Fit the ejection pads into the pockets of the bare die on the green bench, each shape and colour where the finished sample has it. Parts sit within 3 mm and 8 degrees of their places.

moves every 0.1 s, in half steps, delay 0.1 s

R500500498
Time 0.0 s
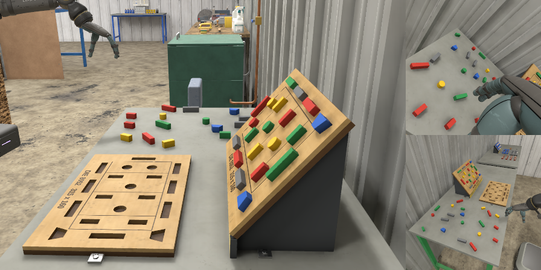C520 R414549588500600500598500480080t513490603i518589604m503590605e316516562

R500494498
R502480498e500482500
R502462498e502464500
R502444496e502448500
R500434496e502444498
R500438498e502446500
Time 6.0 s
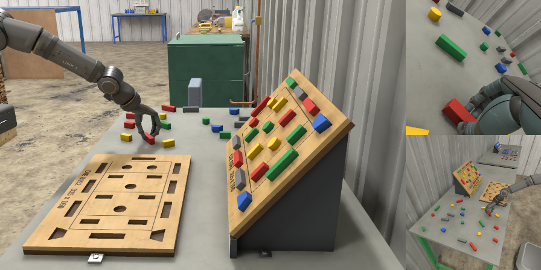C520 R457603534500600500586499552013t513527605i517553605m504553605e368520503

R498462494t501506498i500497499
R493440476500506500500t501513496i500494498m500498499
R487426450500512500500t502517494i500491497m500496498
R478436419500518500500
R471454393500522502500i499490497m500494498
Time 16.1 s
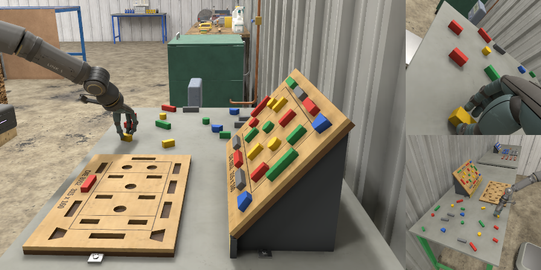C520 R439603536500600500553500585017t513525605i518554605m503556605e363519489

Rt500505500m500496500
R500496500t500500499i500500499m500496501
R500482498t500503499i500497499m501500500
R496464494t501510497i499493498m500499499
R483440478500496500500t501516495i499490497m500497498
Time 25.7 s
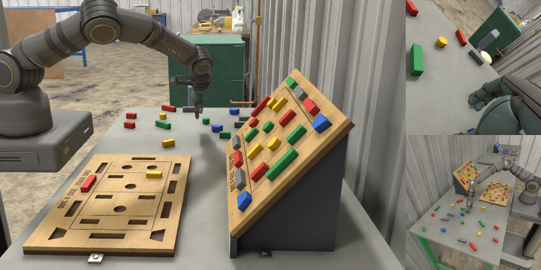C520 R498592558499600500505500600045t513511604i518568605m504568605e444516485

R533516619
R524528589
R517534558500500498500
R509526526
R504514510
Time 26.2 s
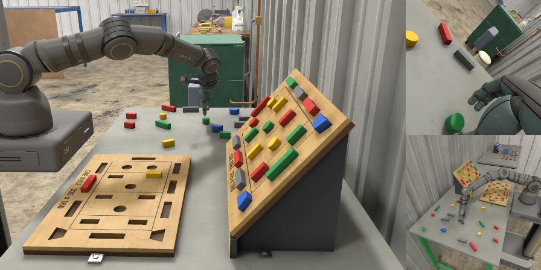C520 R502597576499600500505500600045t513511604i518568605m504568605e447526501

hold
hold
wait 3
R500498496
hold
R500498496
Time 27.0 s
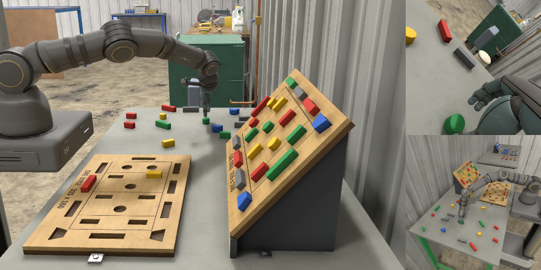C520 R503598576500600500505500600045t513511604i518568605m504568605e447528502

hold
hold
R498510500t500506500i500495500m500496501
R498522500
R498530500i500495500m500495500
R498528500t500504500i500494500m500495500
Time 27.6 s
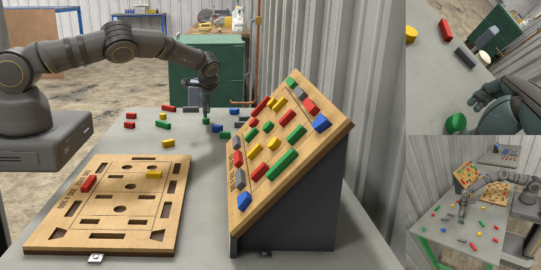C520 R503600576500600500505500600037t513515605i518564606m504565606e447530502

R500520498t500504500i500494500m500495500
R500512498t500504500i500494500m500495500
Rt500504500i500494500m500495500
Rt500504500i500494500m500495500
Rt500505500i500494500m500495500
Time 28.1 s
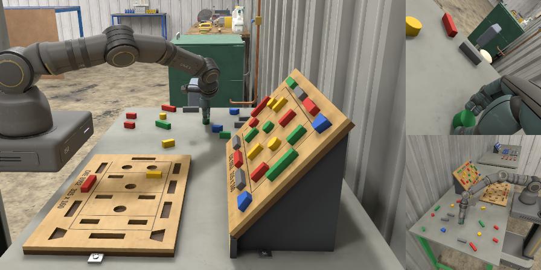C520 R502604577500600500505500600023t513520605i518556606m504557605e447531503

R500496498t499500500i500499500m500495500
R500480496t500502499i500497499m500499499
R498462492t500508498i499494498m500498499
R491436474t501515496i499491497m500497498
R481424450t501516496i499490497
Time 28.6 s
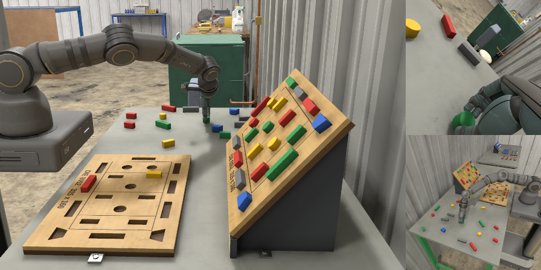C520 R502600576500600500505500600020t513521604i518553606m504554605e447527501

R472432417i500489497m500496498
R463454391t502516495i500488496m500495498
R457478375
R453492367
R453498365
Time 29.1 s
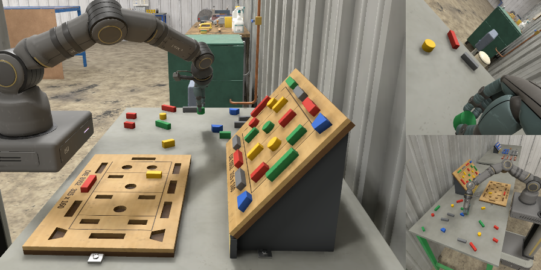C520 R496589557501600500505500600017t513523604i518552606m503554605e441511481

R453498365
R453500365
R453500365
R455500367e438480413
R455498367
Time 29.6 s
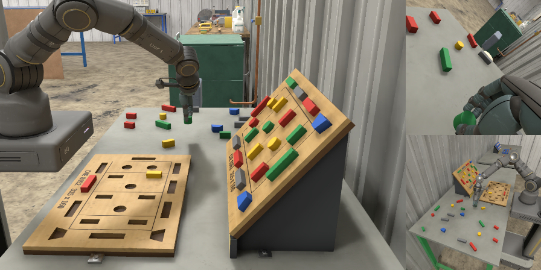C520 R486589529501600500505500600017t513523604i518552605m503554605e430504462

R455500367
R455500367
R455500367
R455498367
R455500367
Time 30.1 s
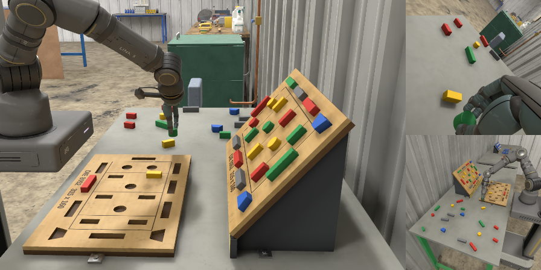C520 R476589501500600500505500600017t513523604i518552605m503554605e415502448

R455500369
R455500369
R455500369
R455502367
R455504369
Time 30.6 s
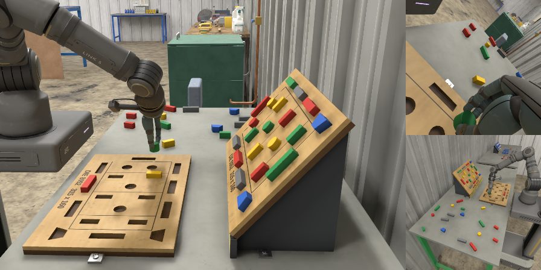C520 R467589476500600500505500600017t513523604i518552605m503554605e403501442

R457516375
R461528387
R472540421
R485544452
R494534480
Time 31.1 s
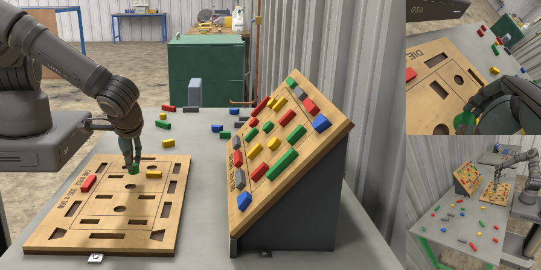C520 R458594450500600501505499600017t513523604i518552605m503554605e395506436

hold
hold
hold
hold
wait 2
R502500502
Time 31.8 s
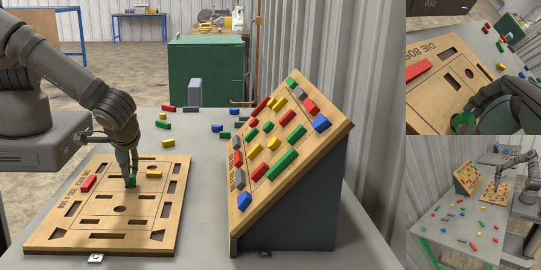C520 R458597449500600500505500600017t513523604i518552605m503554605e396508435

Rt503516496
hold
hold
R500502502502500504500
R500506504504500506500t501511497i499491497m500497499
R500508506
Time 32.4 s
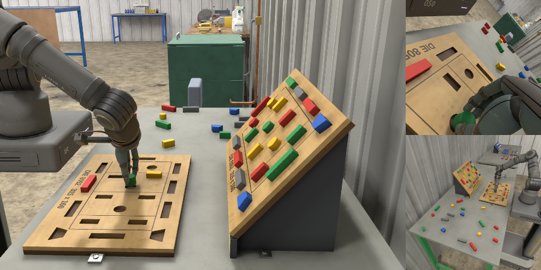C520 R458598449498600501504499600018t514523604i518552606m503554605e397508435

R500510504
R500510502
R500512500
R502516500
R502518500
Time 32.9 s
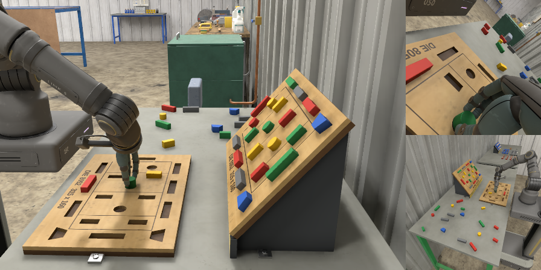C520 R458600450497600502505498600018t514522604i518552605m503553604e398510434

R502520500t501514497i499491497
R502518500t501516496i499490497
Rt501517495i499489496m501497499
hold
hold
R502504500t501512497i499492498m500498500
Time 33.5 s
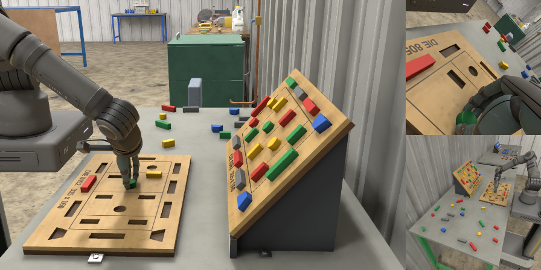C520 R458602449498600502505498600017t514523604i518552605m504553604e398511433

R502500500t500504499i500497499m500499500
R502500500t500499500i500501500m500501500
R502500500t500499500i500501500
R502496500t500499500i500501500m500502500
R500490500t500498500i500502500m500503500
R500476504t499495500i500507500m500506500
R500462512t499489500i499515499m500511500
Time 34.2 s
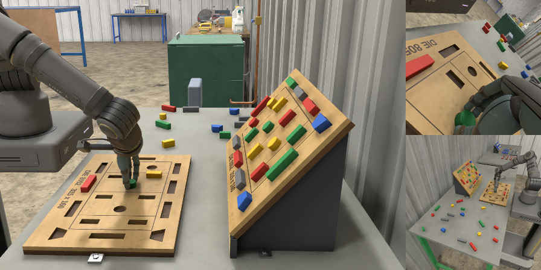C520 R458601449497600502505498600024t514519604i519555606m504556605e398510434

R503452542500504500500i499513500m500511501
R504452578500510500500t499495500i499508500m500508500
R505464610500512500500i500502500
R503480628500514500500
R503492638500514500500
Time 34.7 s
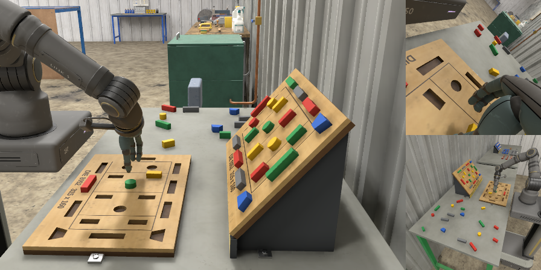C520 R459592463498600501510499600046t513510604i518569605m504568605e396501440

R503496640500514500500
R503498642500514500500
R503500642500514500500
R503500642500516498500
R505500640502516498500
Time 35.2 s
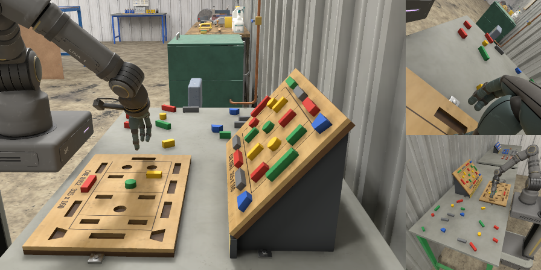C520 R459592489497600501519500598046t513510604i518568605m504569605e400496446

R505500640502516498500
R505500640502514498500
R505500640500514498500
R503498642500514500500
R505498642500514500500
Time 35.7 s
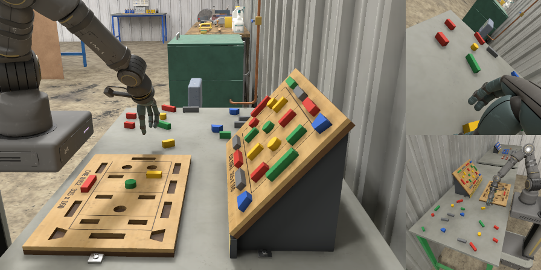C520 R460592522499600501531500595046t513510604i518568605m504569605e413492460

R505498642500514498500
R505500642500516498500
R505498642500516498500
R505498642502516498500
R505498642502514498500
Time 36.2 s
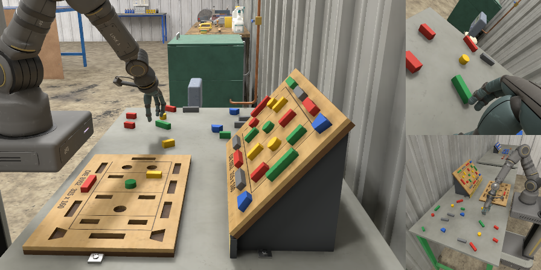C520 R462592552499600500541501591046t513510604i518568605m504569605e422489485

R503500642500514498500
R501500642500514498500
R501506638500514498500
R501514626500512498500
R500526596500510498500
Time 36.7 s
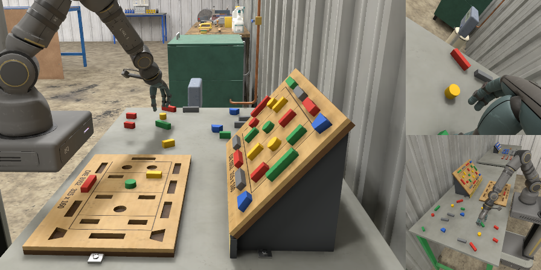C520 R463593581499600500551501586046t513510604i518568605m504569605e418493513

R499532562
R501526530500504498500
hold
hold
hold
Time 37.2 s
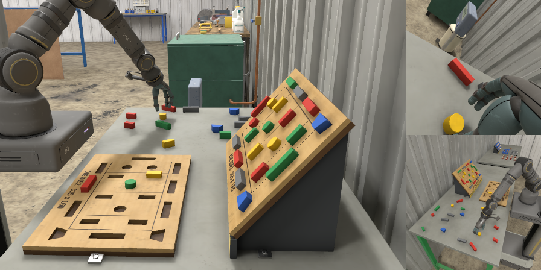C520 R463598592500600500554500584046t513510604i518568605m504569605e417497522

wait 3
R500500496
hold
R500498496
hold
hold
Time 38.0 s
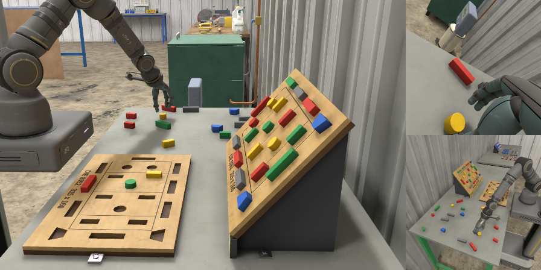C520 R463598592500600500554500584046t513510604i518568605m504569605e417497522

hold
R500512500t500504500i500497500m500498500
R500524502502500500500t500506500i500495500m500495500
R500530502i500495500
R500528500t500505500i500495500m500496500
R500520498t500504500i500495500m500496500
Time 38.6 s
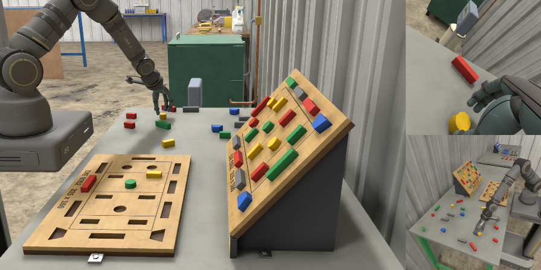C520 R463602592500600501554500584035t513516605i518563605m504564605e419499523

Rt500504500i500495500m500496500
R500506498t500504500i500495500m500496500
Rt500504500i500495500m500496500
Rt500504500i500495500m500496500
R502496498t500504500i500495500m500496500
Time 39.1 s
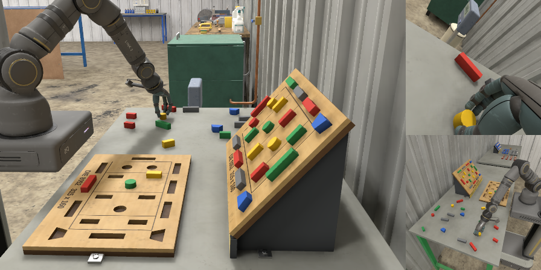C520 R462604592500600501554500584023t513521605i518556605m504558605e420501523

R502480496t499500500i500499500m500496500
R502458490t500499500m500496501
R501434468500502500500t500502499i500498499m500501500
R503422440500504500500t501510498i500494498m500500499
R506436404500506500500t501516496i499491497m500498498
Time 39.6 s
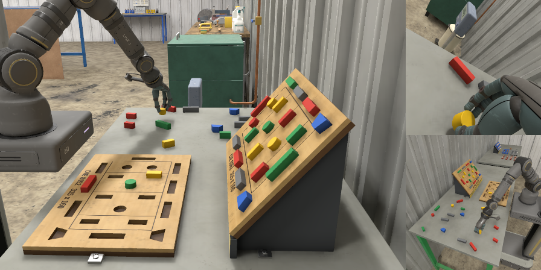C520 R463597590500600501555499584022t513521605i518554605m504556606e418497521

R505458378500508500500t502518495i499489497m500495498
R507480362498508500500
R507492356498508500500i499488496
R506498354498508502500
R506500352500510502500
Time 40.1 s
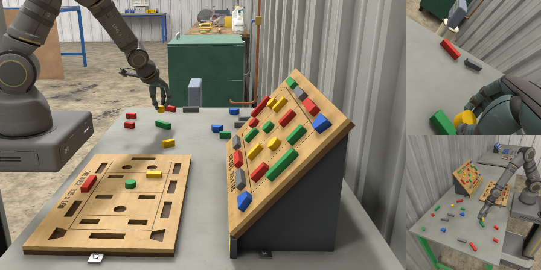C520 R464590561500600500560500580018t513524604i517553605m503555605e416486496

R508498352500510500500
R508498352500510500500
R508498352500508500500
R506498352500508502500
R508498352500510500500
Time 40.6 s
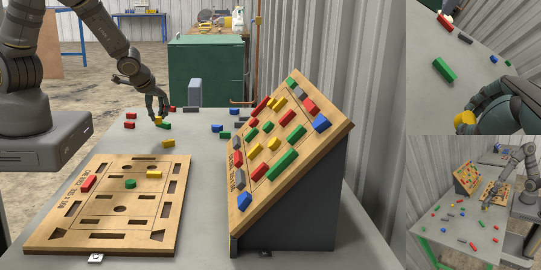C520 R465589530500600500564500576018t513524604i517553605m503555605e411486472

R508498352500510500500
R508500352500510500500e438514423
R508500352500510502500t501514496i500490497e438514435
R506500352498510502500t501515496i500489497e441516443
R506504354498510500500e447520447
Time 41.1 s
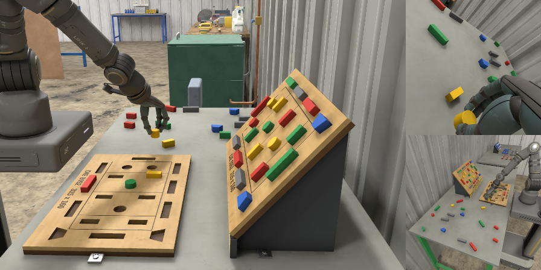C520 R466589503500600501569499572018t512524604i518553605m503555605e401488457

R507514360498510500500t502514496i499490497
R505528372500510500500t502512497i499491497m500497499
R504540406t502511497
R503546442t502513496
R501534474498502502500t502515496i500489497m500496499
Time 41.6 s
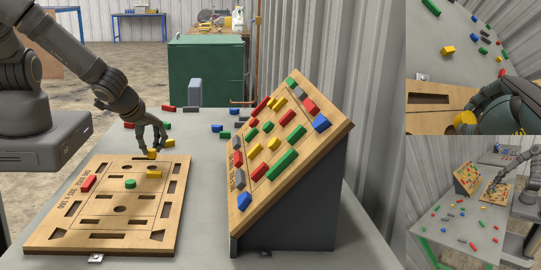C520 R467595476500600501573499568018t513523604i517553605m503555605e393496444

Rt501513496i500490497
R502506498498502500500t501511497i500492497m500497499
hold
hold
Ri499492498
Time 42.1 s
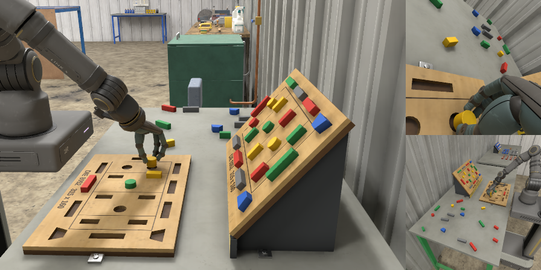C520 R467598475500600500574500567018t512523604i518553605m503555605e394497443

R500500502
R500500502500500498500
R500500504500500496500
hold
R500500502
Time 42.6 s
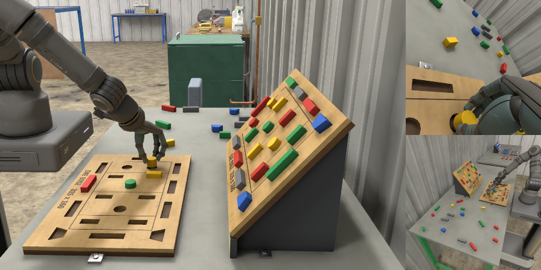C520 R467598475501600500574499567018t512523604i518553605m503555605e394497443

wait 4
R500502502
hold
hold
hold
R502502500502500500500
R502506498504500500500
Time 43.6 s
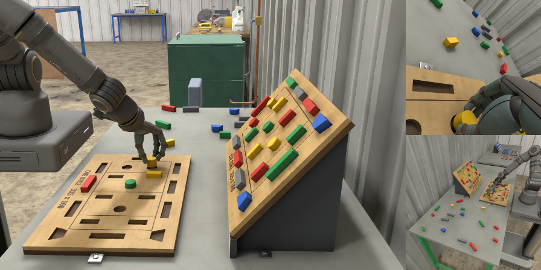C520 R467598476502600500574499567018t512523604i518553605m503555605e394497443

R502510498
R500512498
R500516500
R500518500
R502520500i499491497m501497499
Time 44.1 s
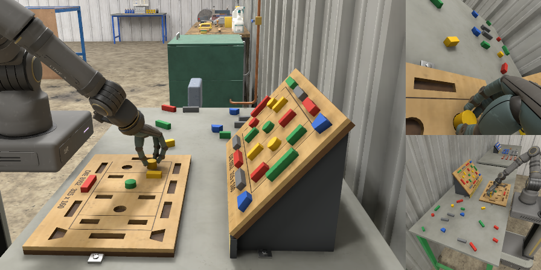C520 R467600476502600502574498567018t513523604i518553605m503555605e394500440

R502518500t501513496i499490496
Rt501515496i499489496
R502510500m500496499
hold
hold
R502504500t501512497i499492498m500497500
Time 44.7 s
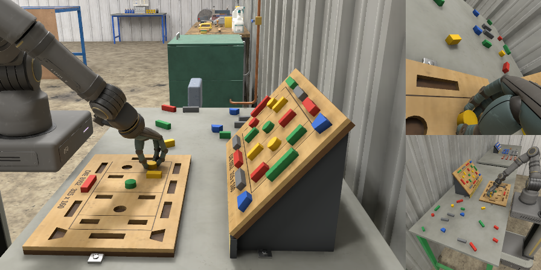C520 R467602476502600501574498567017t512523604i518553605m503555605e395501440

R502502500t500504499i500497499m500499500
R502500500t500499500i500501500m500501500
Rt500499500i500501500m500501500
R502498498t500499500i500502500m500502500
R502492500t500498500i500502500m500503500
R500478502t500495500i500507500m500506500
R500464512t500493500i500508500m500506500
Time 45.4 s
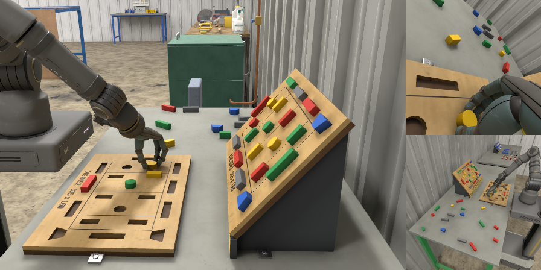C520 R467601476502600502574498567023t512520604i518555605m503557605e395500440

R499454542500498500500t501495500
R500456574t501498500
R499468606
R497482624500496502500
R497492634m500501500
